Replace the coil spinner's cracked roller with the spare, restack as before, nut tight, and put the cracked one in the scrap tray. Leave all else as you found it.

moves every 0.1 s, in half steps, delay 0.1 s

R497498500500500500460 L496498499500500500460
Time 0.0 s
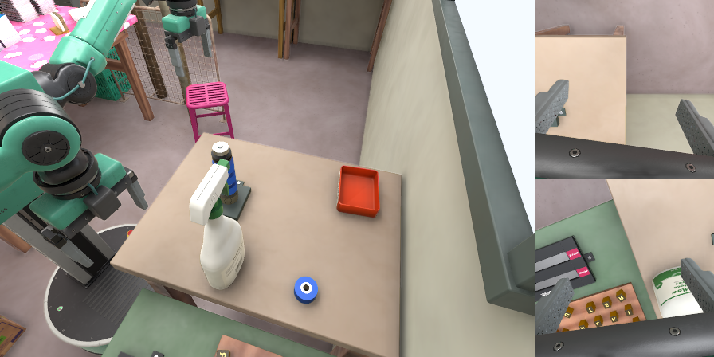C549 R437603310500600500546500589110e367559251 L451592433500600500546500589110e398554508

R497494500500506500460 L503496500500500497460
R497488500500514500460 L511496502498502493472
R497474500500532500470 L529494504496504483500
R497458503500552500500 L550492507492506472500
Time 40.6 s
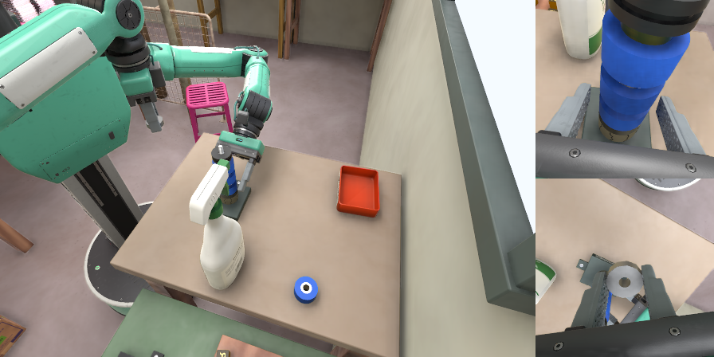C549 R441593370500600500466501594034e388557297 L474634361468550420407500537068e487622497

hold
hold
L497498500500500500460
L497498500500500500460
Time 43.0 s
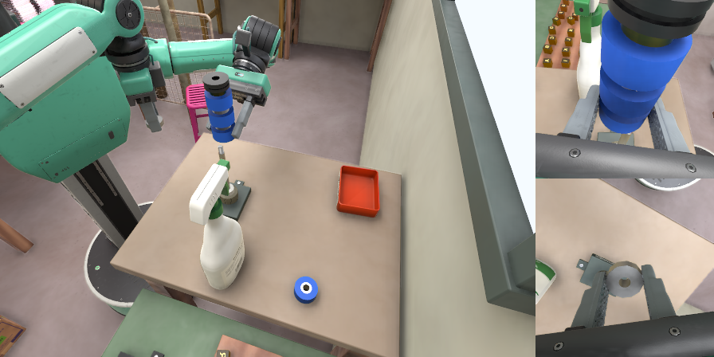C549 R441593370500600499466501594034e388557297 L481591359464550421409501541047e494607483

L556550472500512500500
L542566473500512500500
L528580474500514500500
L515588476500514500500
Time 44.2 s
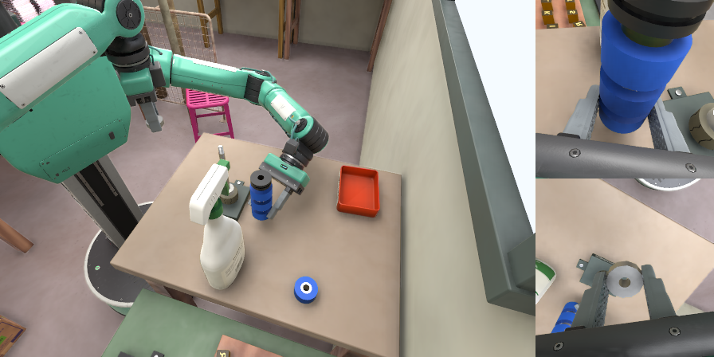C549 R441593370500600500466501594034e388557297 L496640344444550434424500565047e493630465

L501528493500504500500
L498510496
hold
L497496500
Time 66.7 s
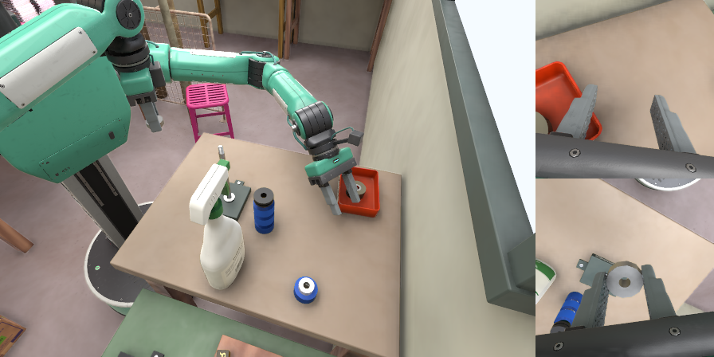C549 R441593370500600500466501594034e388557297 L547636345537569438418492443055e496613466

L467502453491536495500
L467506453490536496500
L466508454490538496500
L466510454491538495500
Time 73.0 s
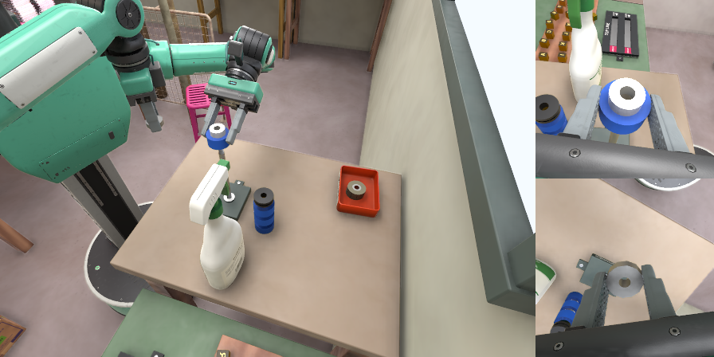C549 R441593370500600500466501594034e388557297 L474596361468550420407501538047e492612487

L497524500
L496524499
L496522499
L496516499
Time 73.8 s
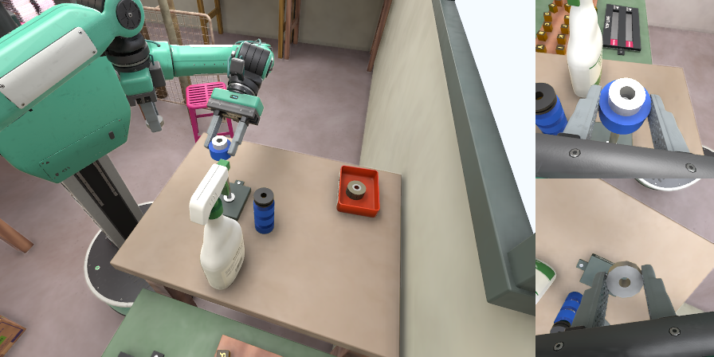C549 R441593370500600500466501594034e387557297 L474604361468550420407501538047e491614490

L496506499
L496520499
L497540500
L497554500
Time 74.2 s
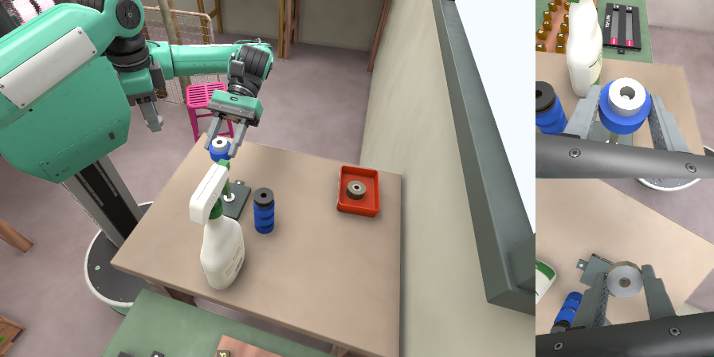C549 R441593370500600500466501594034e388557297 L474607361468550420407501538047e490616491

L497566500
L497572500
L497574500
L497576500
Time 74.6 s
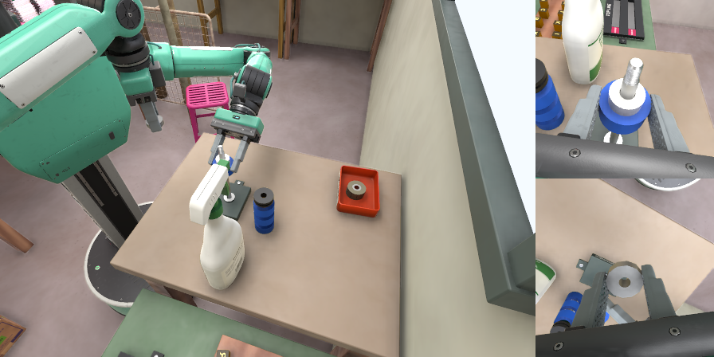C549 R441593370500600500466501594034e388557297 L474621361467550420407501538047e488621494

L496574499
L496574499
L497562500
L497548500
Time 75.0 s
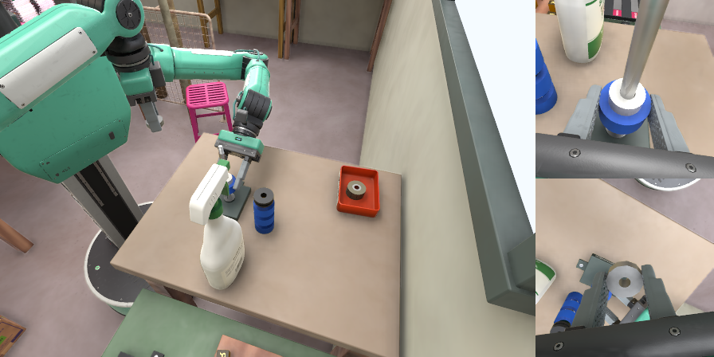C549 R441593370500600500466501594034e388557297 L474637361467550420408501538047e486627496

L497530500
L497520500
L497510500
hold
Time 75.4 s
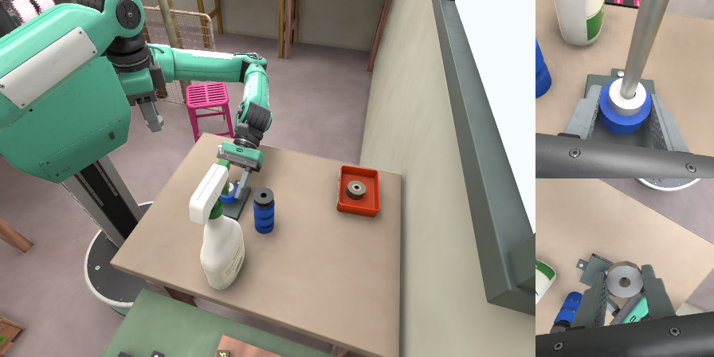C549 R441593370500600500466501594034e387557297 L474643361467550420407501538047e485629497

hold
L497500500500500500517
hold
hold
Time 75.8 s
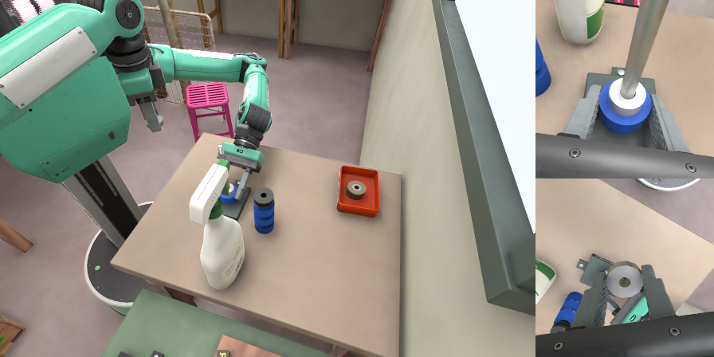C549 R441593370500600500466501594034e387557297 L474643361467550420407500538057e485629497

hold
L498494506e500490503
L502490515
L511484530
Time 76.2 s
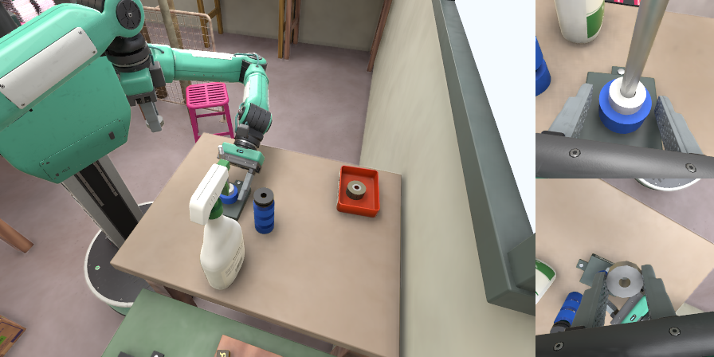C549 R441593370500600500466501594034e388557297 L474643362467550420407500538064e485628497

L519478548
L533476550500502500500
L549478535500508500500
L569484512502516501504
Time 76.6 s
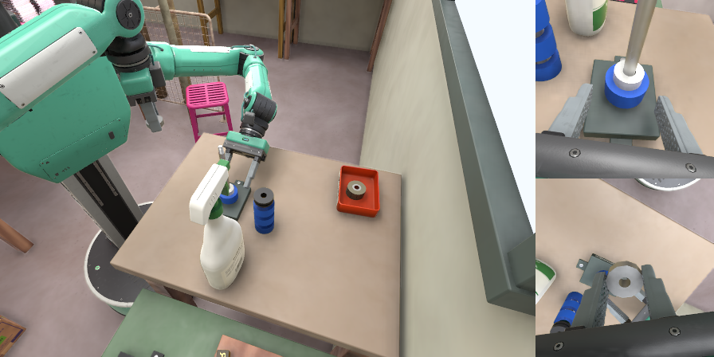C549 R441593370500600499466501594034e388557297 L480639371467550420408500539064e482624505

L580492493502522501500
L577502469500526500500
L561516442501526498500
L545522425501524498500
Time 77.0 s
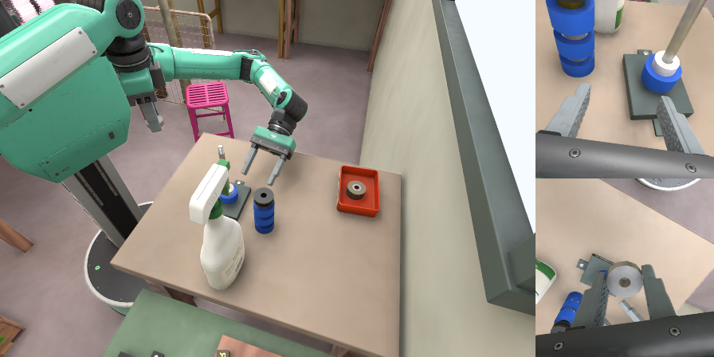C549 R441593370500600499466501594034e387557297 L495638370455550426414500551068e486627496

L531526419501522498500
L522522432501516498500
L514516451500510497500
L505508476498504499500
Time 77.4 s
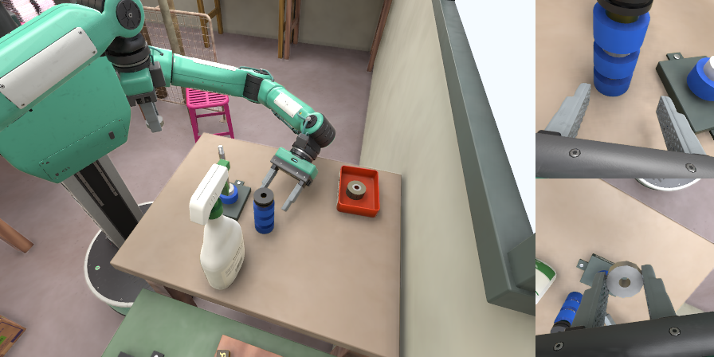C549 R441593369500600500466501594034e388557297 L504643354443550434424500565068e491632469

L499502492500502500500
hold
hold
hold
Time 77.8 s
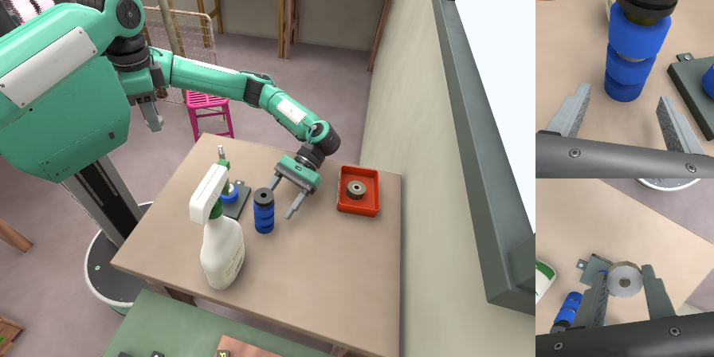C549 R441593370500600499466501594034e388557297 L504644352442550435425500566068e492632468

hold
L491502492
L482506481
L471512469
L467514465
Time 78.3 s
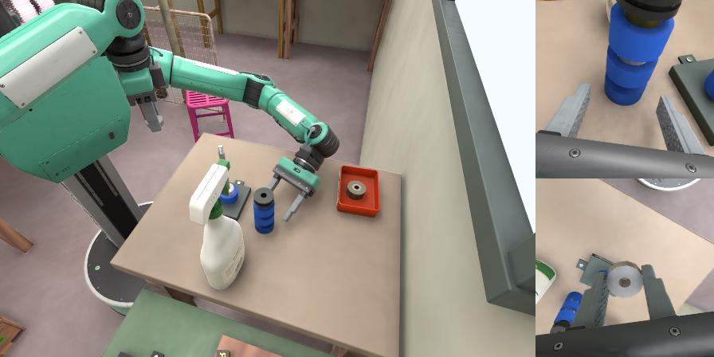C549 R441593370500600499466501594034e388557297 L502645349442550435425500566068e491634465

L470514468
L476508476
L486504488e502498491
hold
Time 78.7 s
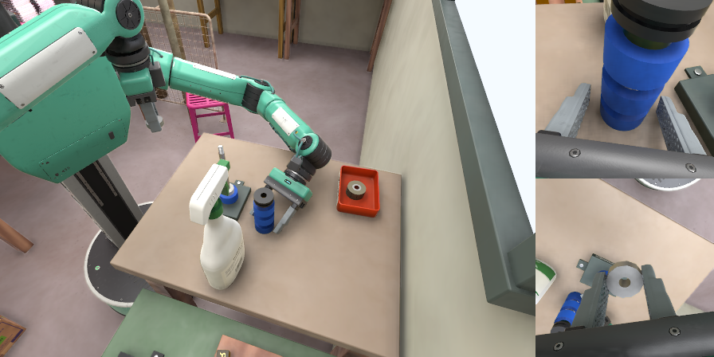C549 R441593370500600500466501594034e388557297 L497648343442550435425500566068e491635463

hold
hold
L497498500500500500460
L497498500500500500460
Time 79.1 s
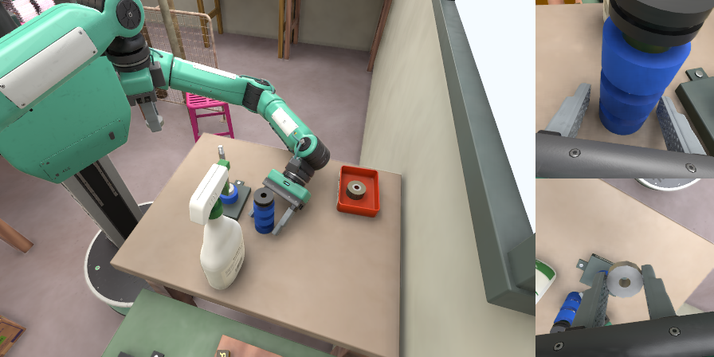C549 R441593370500600500466501594034e388557297 L497648343443550435425500566067e491634463

L497498500500500500460
L497498500500500500490
L497492500498500499490
L497484500498500499490
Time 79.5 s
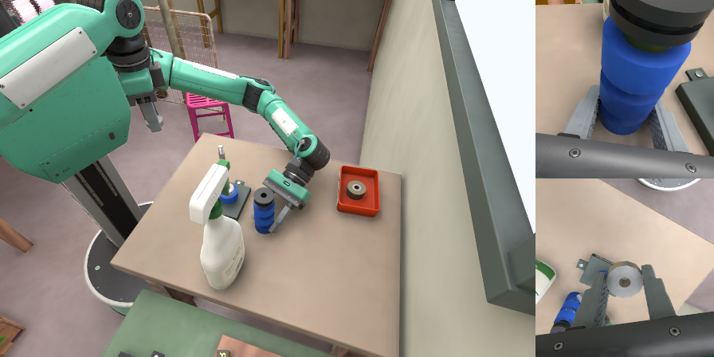C549 R441593370500600500466501594034e388557297 L497648343443550435425500566047e491634463

L496466502
L493446508500498500500
L491428516500494500500
L489416525500490500500
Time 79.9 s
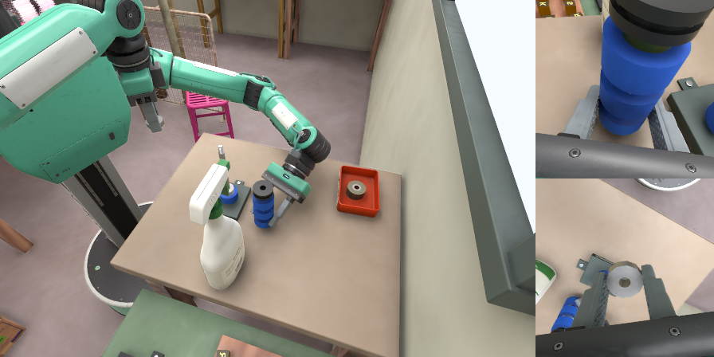C549 R441593370500600500466500594034e388557297 L496639345444550434424500565047e492631465

L486410531500488500500
L484408534500488500500
L484412534500488500500
L485408532500488500500
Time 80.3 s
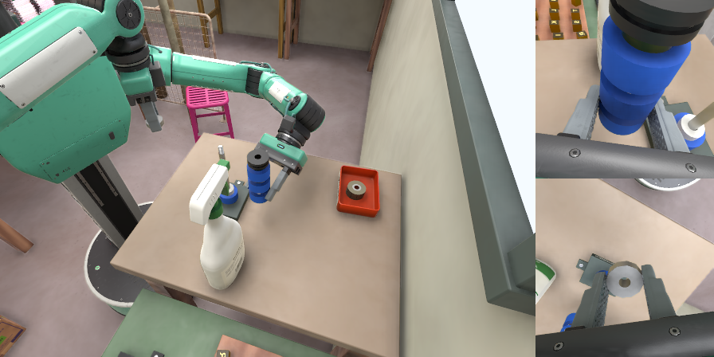C549 R441593370500600500466501594034e388557297 L494621351450550429418500558047e493623474

L485410532500488500500
L484410534499488502500
L481412534499486502500
L475414531500486500500
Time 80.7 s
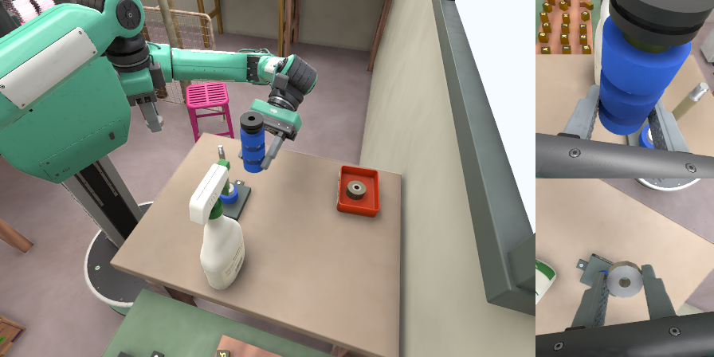C549 R441593370500600500466501594034e387557297 L492605357456550425414500551047e493617479

L463430524500486500500e498460527
L446446514498488499500e497468521
L435472504500490500500
L435492499500490500500
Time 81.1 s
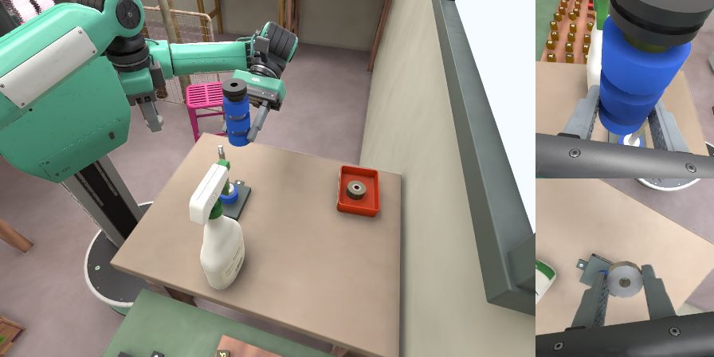C549 R441593370500600500466501594034e388557297 L481592362465550421409500541047e493609486

L447506496499492502500
L464512498
L484510500
hold
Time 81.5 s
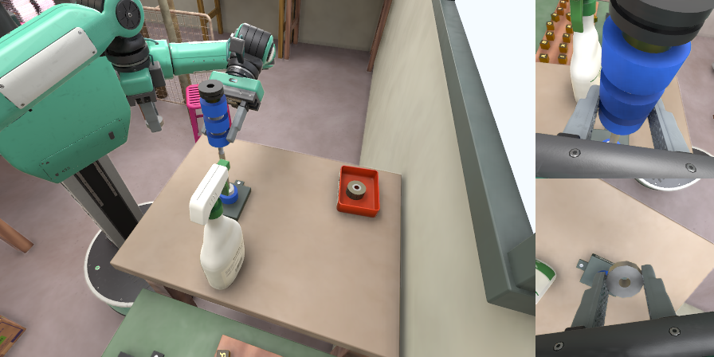C549 R441593370500600500466501594034e388557297 L474594361467550420407500538047e492609488

L496500499
hold
hold
hold
L497502500
